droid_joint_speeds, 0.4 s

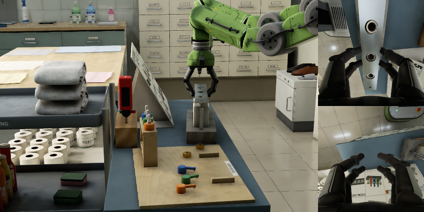R joints 34 -13 69 52 128 137 4, 432 -436 170, 0 0 -100, 0 100 0, 30, tips 18 -23 147, 18 23 147, -18 23 147, -18 -23 147. L joints -42 9 44 51 132 132 -5, 443 -133 146, 0 0 -100, 100 2 0, 38, tips 18 26 146, 18 -27 146, -18 -27 146, -18 27 146. Torso joints 788. Base. Camera 433 1471 519, 9 -96 -26, -100 -9 -1

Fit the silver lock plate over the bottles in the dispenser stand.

[0.00, 0.00, 0.00, 0.00, 0.00, 0.00, 0.00, 0.76, 0.000, 0.000, 0.000, 0.000, 0.000, 0.000, 0.000, 0.000, 0.000, 0.000, 0.000, 0.000, 0.00, 0.03, -0.10, 0.00, 0.08, -0.12, 0.08, 0.82, 0.000, 0.000, 0.000, 0.000, 0.000, 0.000, 0.000, 0.000, 0.000, 0.000, 0.000, 0.000, 0.000, 0.000, 0.000, 0.000]
